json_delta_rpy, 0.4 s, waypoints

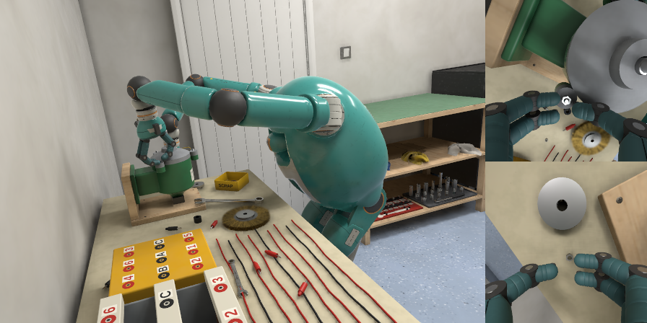R 516 -152 829, -1 0 -100, 39 92 -1, 18, tips 0 -18 130, 12 17 130, -12 17 130. L 572 84 985, -7 -11 -99, -89 -44 11, 13, tips 0 15 129, 12 -15 131, -12 -15 131. Base. Camera 577 1176 1282, -23 -93 -29, -96 27 -12

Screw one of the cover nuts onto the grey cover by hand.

{"right": {"position": {"x": 0.1, "y": -0.2, "z": -0.2}, "thumb": {"thumb_x": 0.0, "thumb_y": -0.2, "thumb_z": 0.1}, "index": {"index_x": 0.0, "index_y": 0.1, "index_z": -0.1}, "middle": {"middle_x": 0.0, "middle_y": 0.1, "middle_z": -0.1}}, "left": {"position": {"x": -1.7, "y": -3.7, "z": -1.6}, "rotation": {"roll": 4.1, "pitch": 3.3, "yaw": 42.7}, "grip": 0.04, "thumb": {"thumb_x": 0.0, "thumb_y": -4.2, "thumb_z": 0.1}, "index": {"index_x": 0.0, "index_y": 5.0, "index_z": 0.0}, "middle": {"middle_x": 0.0, "middle_y": 4.5, "middle_z": 0.0}}}
